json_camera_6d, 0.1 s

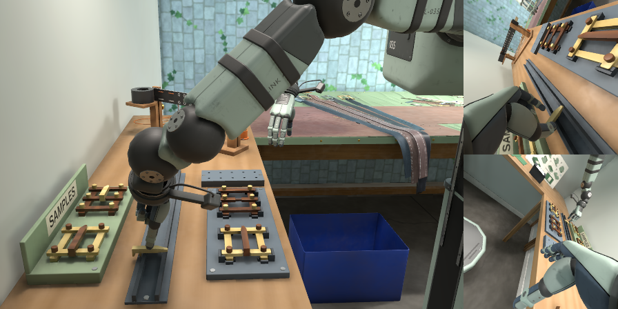R 142 -45 1112, 1 94 34, -38 32 -87, 81, tips 13 -10 103, 18 89 104, 3 90 105, -11 90 102. L -131 132 674, -22 92 32, 8 34 -94, 15, tips 13 -20 104, 13 -59 106, 6 -37 62, -8 -34 55. Base. Camera 399, 1 -94 -34
{"right": {"position": [0.142, -0.045, 1.112], "rotation": [0.923, 0.125, -0.363, -0.384, 0.316, -0.868], "gripper": 0.081, "thumb": [0.013, -0.010, 0.103], "index": [0.018, 0.089, 0.104], "middle": [0.003, 0.090, 0.105], "ring": [-0.011, 0.090, 0.102]}, "left": {"position": [-0.131, 0.132, 0.674], "rotation": [0.972, 0.180, 0.152, 0.083, 0.341, -0.937], "gripper": 0.015, "thumb": [0.013, -0.020, 0.104], "index": [0.013, -0.059, 0.106], "middle": [0.006, -0.037, 0.062], "ring": [-0.008, -0.034, 0.055]}, "base": [0.000, 0.000, 0.000]}

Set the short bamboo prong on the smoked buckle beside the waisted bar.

{"right": {"position": [0.142, -0.045, 1.112], "rotation": [0.924, 0.125, -0.363, -0.384, 0.315, -0.868], "gripper": 0.081, "thumb": [0.013, -0.010, 0.103], "index": [0.018, 0.089, 0.104], "middle": [0.003, 0.090, 0.105], "ring": [-0.011, 0.090, 0.102]}, "left": {"position": [-0.133, 0.136, 0.675], "rotation": [0.974, 0.186, 0.133, 0.063, 0.341, -0.938], "gripper": 0.015, "thumb": [0.013, -0.019, 0.104], "index": [0.012, -0.059, 0.105], "middle": [0.006, -0.037, 0.062], "ring": [-0.008, -0.034, 0.055]}, "base": [0.000, 0.000, 0.000]}
